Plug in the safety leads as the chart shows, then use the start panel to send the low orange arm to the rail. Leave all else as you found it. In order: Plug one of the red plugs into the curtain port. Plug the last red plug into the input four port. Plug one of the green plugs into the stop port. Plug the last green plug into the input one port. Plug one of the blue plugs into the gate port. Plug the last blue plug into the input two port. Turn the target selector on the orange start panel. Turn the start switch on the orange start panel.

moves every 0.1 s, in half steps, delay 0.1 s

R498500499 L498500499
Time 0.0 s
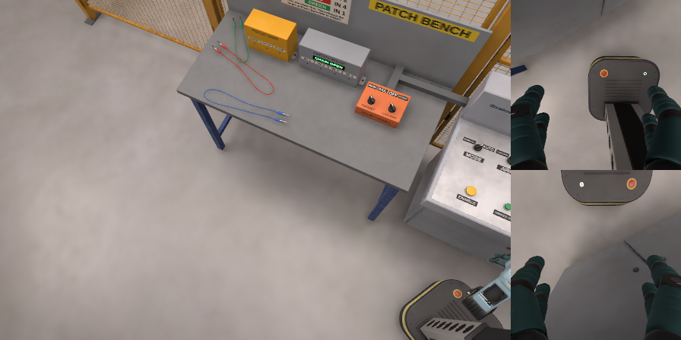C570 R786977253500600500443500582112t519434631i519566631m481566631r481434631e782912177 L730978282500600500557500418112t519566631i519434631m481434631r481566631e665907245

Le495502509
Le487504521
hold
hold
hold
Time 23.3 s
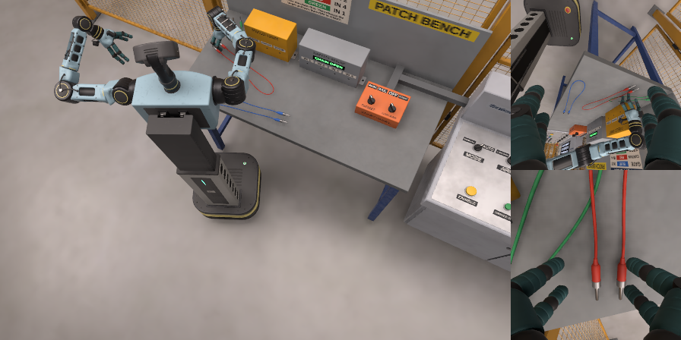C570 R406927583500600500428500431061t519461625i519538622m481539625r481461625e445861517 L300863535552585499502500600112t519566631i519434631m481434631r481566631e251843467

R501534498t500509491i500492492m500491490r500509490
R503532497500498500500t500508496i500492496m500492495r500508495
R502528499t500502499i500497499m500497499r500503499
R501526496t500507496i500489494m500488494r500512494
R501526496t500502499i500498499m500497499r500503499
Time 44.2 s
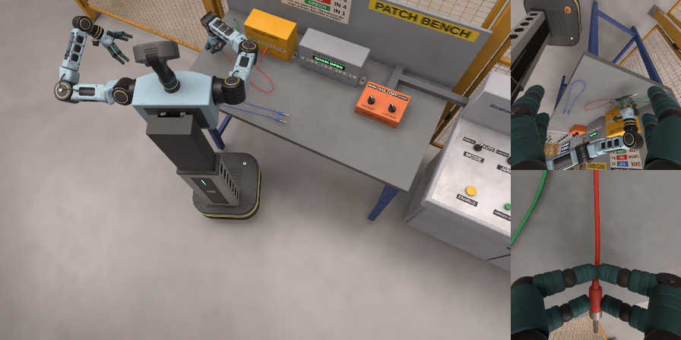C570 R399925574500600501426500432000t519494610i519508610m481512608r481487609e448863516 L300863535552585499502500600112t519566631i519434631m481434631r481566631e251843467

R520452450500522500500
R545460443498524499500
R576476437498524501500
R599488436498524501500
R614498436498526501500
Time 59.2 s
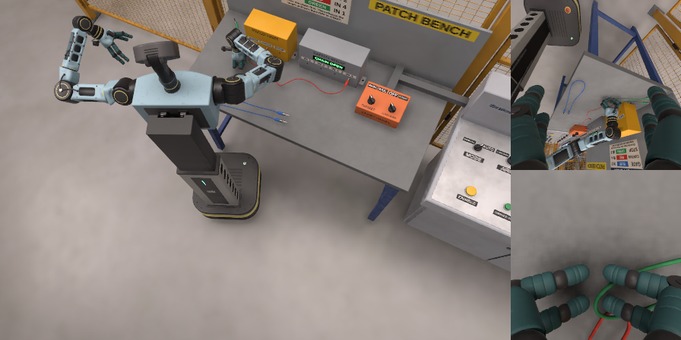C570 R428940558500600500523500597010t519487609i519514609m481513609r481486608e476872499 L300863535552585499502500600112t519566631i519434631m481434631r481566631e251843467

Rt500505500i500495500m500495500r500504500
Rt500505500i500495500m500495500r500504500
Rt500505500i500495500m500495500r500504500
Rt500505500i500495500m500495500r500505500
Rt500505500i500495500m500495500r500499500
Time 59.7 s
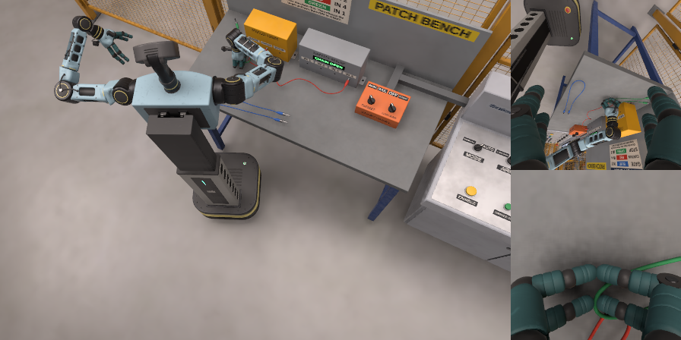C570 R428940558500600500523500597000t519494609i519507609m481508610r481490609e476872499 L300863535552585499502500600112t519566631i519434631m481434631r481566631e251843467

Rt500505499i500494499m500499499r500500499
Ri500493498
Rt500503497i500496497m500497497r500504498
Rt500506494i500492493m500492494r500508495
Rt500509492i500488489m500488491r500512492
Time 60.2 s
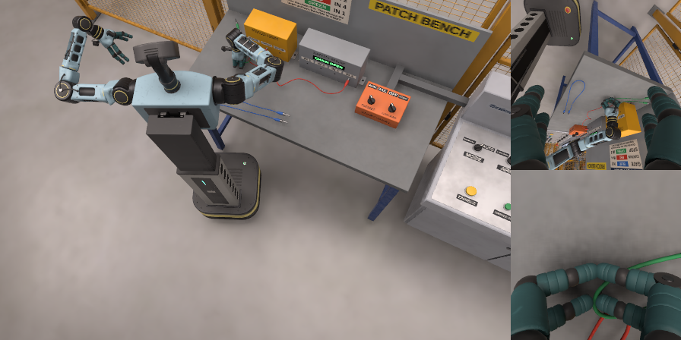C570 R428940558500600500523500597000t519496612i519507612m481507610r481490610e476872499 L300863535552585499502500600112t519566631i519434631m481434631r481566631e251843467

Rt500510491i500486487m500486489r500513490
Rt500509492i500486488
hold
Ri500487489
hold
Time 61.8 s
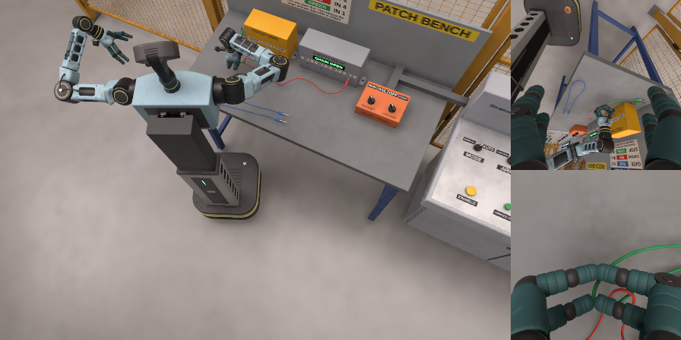C570 R423922545500600501523499597000t519497610i519506610m481505609r481491609e482868496 L300863535552585499502500600112t519566631i519434631m481434631r481566631e251843467

R472416429498498501500m500488490
R470416434498496501500
R471412445498492499500e497470522
R472408456498488499500e494450534
R471400472498482499500e491426543
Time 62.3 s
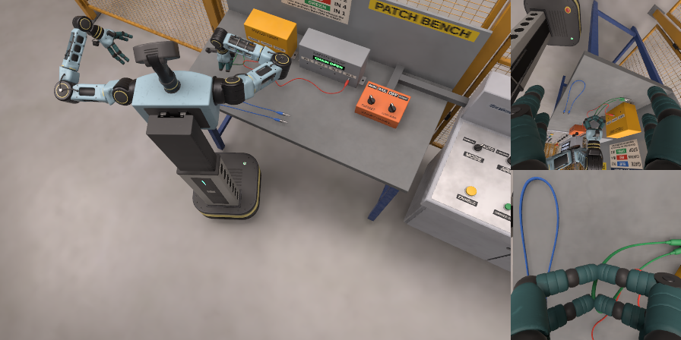C570 R416904531500600501520499598000t519497610i519506610m481505609r481491609e484864496 L300863535552585499502500600112t519566631i519434631m481434631r481566631e251843467

R470396482498476499500e488408545
R471392493498472499500e483398543
R471390499498470501500e481398536
R470390503498468501500e473406534
R471392506498468499500e470402524
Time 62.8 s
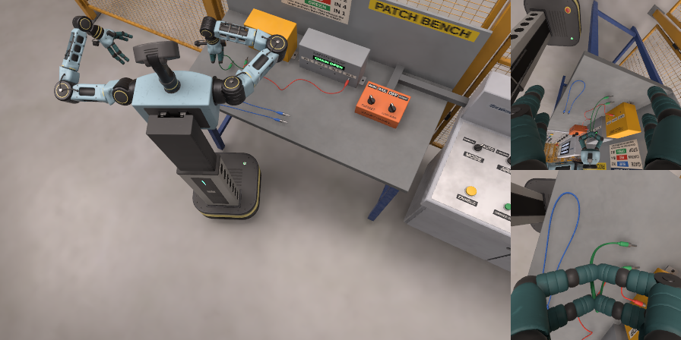C570 R409881529500600501501499600000t519497610i519506610m481505609r481492609e481845505 L300863535552585499502500600112t519566631i519434631m481434631r481566631e251843467

R469402512498468499500e467406519
R469414520500470500500e461422517
R467428534500470500500e457440518
R465442546500470500500e453448517
R462458555500468500500e448462520
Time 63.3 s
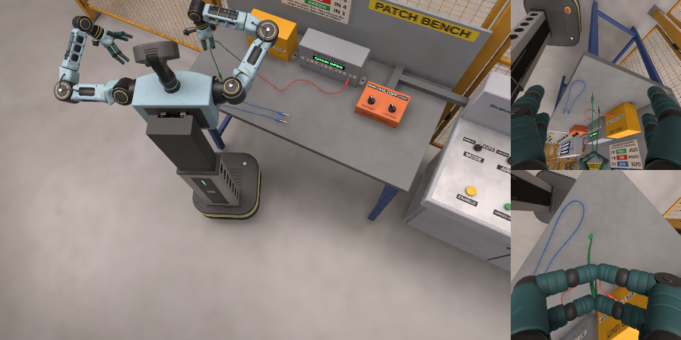C570 R402861533500600500477500597000t519497610i519506610m481505609r481492609e474826510 L300863535552585499502500600112t519566631i519434631m481434631r481566631e251843467

R462468564501468502500e443474522
R461474566502470501500
R464476564502472501500e440482519
R468478557502474501500e444474512
R473482548504478501500e451476508
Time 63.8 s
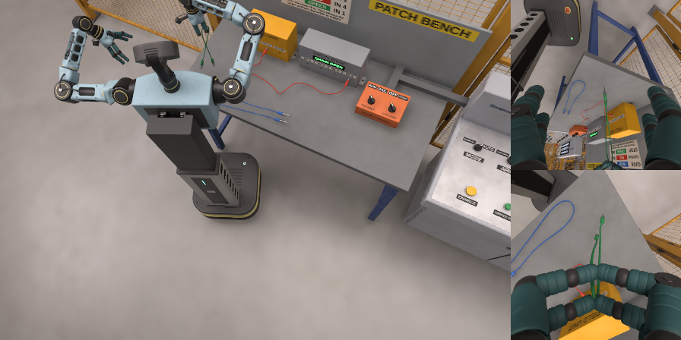C570 R393854548500600499455501590000t519497610i519506610m481505609r481492609e461819515 L300863535552585499502500600112t519566631i519434631m481434631r481566631e251843467

R481486534504484501500
R489490522504488501500
R496496511502494501500
hold
hold
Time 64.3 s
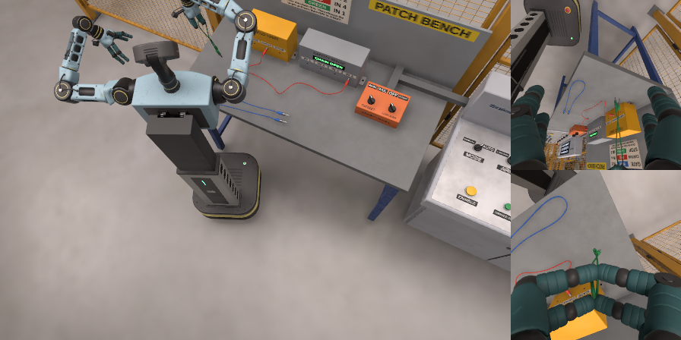C570 R389852554500600500446500584000t519497610i519506610m481505609r481492609e453816516 L300863535552585499502500600112t519566631i519434631m481434631r481566631e251843467

hold
hold
hold
hold
hold
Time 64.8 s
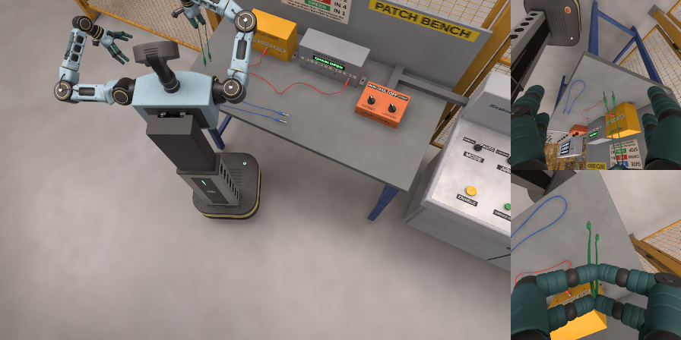C570 R389852555500600500446500584000t519497610i519506610m481505609r481492609e453816516 L300863535552585499502500600112t519566631i519434631m481434631r481566631e251843467

hold
hold
R509506492500498500500
R517518486
R530536476500496500500
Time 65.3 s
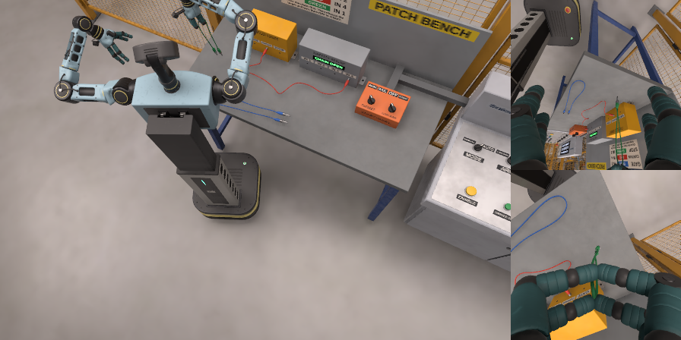C570 R390853554500600500446500584000t519497610i519506610m481505609r481492609e454816516 L300863535552585499502500600112t519566631i519434631m481434631r481566631e251843467

R542552467500494500500
R553566458500492500500
R559574451500490500500
R563578450500490500500e576534471
R564580448498490499500
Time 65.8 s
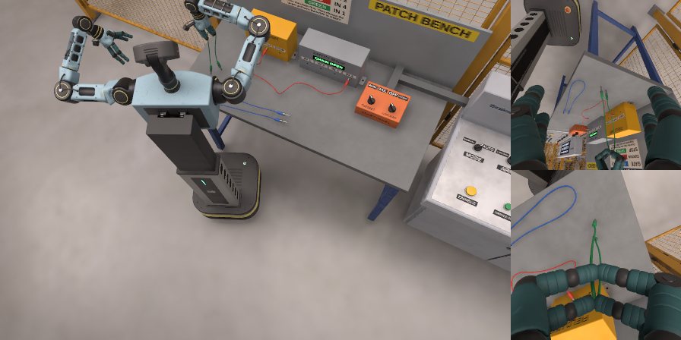C570 R400866547500600501441499581000t519497610i519506610m481505609r481492609e466823513 L300863535552585499502500600112t519566631i519434631m481434631r481566631e251843467

R564582448498490499500
R562582448498490499500
R561582450498490499500
R561584452498492499500
R556588452498492499500
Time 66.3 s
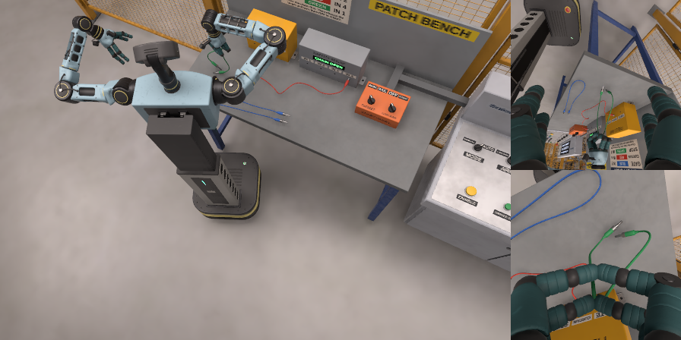C570 R413884536500600501435499576000t519497610i519506610m481505609r481492609e482831505 L300863535552585499502500600112t519566631i519434631m481434631r481566631e251843467

R553590451500490500500
R550590453500490500500
R548590452500490500500e538532451
R548592452498490499500e533526454
R548592452498490499500
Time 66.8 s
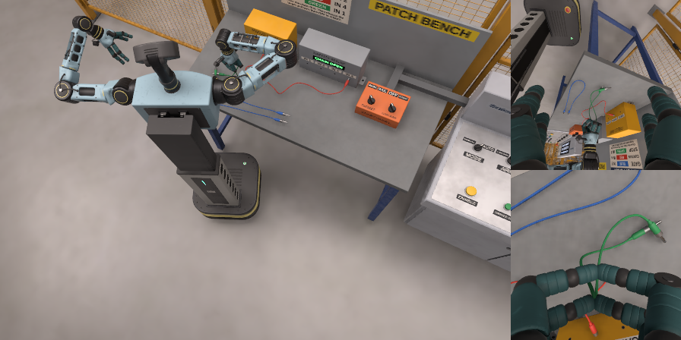C570 R424905526500600501430499572000t519497610i519506610m481504609r481492609e492840494 L300863535552585499502500600112t519566631i519434631m481434631r481566631e251843467

R548592454500490500500
R548590454500490500500
R544588457500492500500
R539582460500494500500
R533572468500494500500
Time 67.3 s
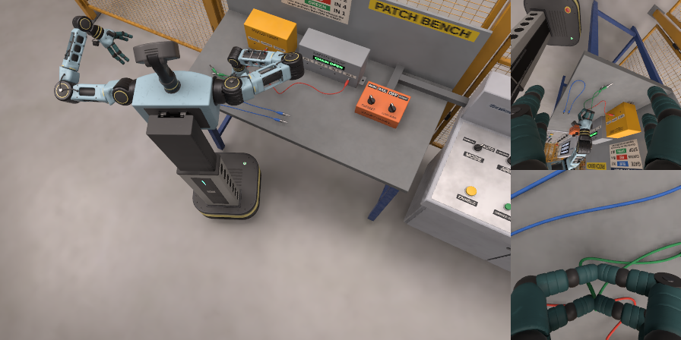C570 R434925516500600500425500566000t519497610i519506610m481504609r481492609e499846483 L300863535552585499502500600112t519566631i519434631m481434631r481566631e251843467

R527562475
R518550481
R513540485
R509530490
R506520494r500511492
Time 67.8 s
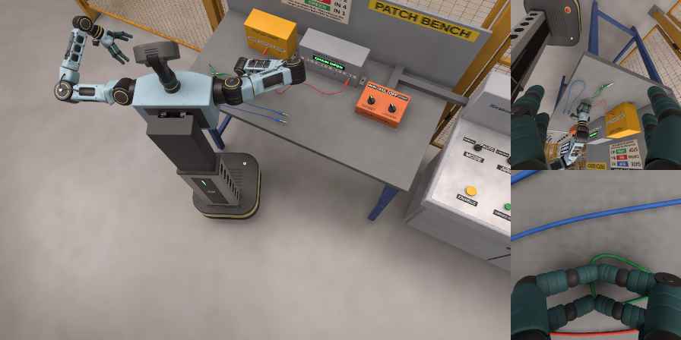C570 R439938512500600500424500565000t519497610i519506610m481504609r481492609e500850479 L300863535552585499502500600112t519566631i519434631m481434631r481566631e251843467

R503510497t500502496i500494493m500496495r500505495
Rt500489499i500507498m500509499r500493499
Rt500481499i500517499m500519500r500485500
Ri500517500m500520501r500484501
Rt500489500i500512501
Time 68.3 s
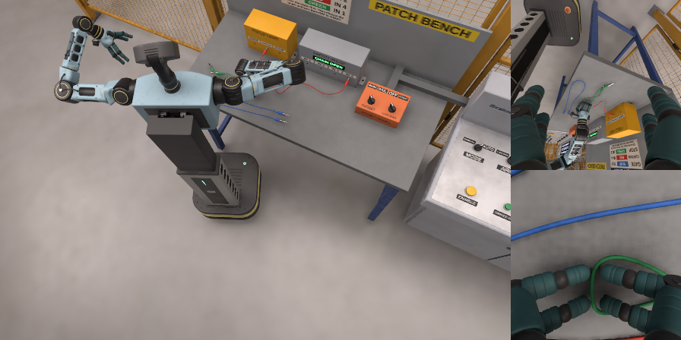C570 R440939512500600500424500565016t519483609i519516609m481515609r481483608e500851478 L300863535552585499502500600112t519566631i519434631m481434631r481566631e251843467

Ri500506500m500506500
Rr500498500
hold
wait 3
R501492498
R501484498
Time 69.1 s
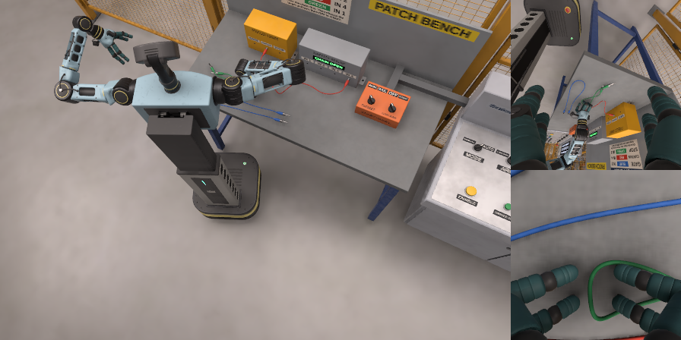C570 R440939512500600500424500565032t519476609i519525609m481525609r481475609e500851478 L300863535552585499502500600112t519566631i519434631m481434631r481566631e251843467

R498472499500496500500
R494462505500492500500t500496503i500503503m500503503r500497503
R485458516500480500500t500485514i500517517m500516517r500484517e494484519
R473460527500466500500t500475521i500527522m500527522r500473522
R461470540500452500500t500476517i500523517m500523517r500477517
